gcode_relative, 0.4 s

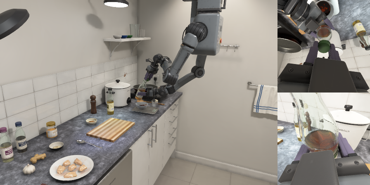R 550 -31 175, 95 31 -5, 31 -92 26, 68. L 468 -19 307, 47 -10 -88, 47 87 15, 31. Base. Camera -234 1686 708, 40 -87 -28, -91 -42 1

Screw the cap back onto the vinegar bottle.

T1 G91 G1 X0.0 Y0.0 Z0.0 A0.0 B0.0 C0.0 S57.8
T2 G91 G1 X-3.0 Y0.6 Z5.9 A0.0 B0.0 C0.0 S0.0
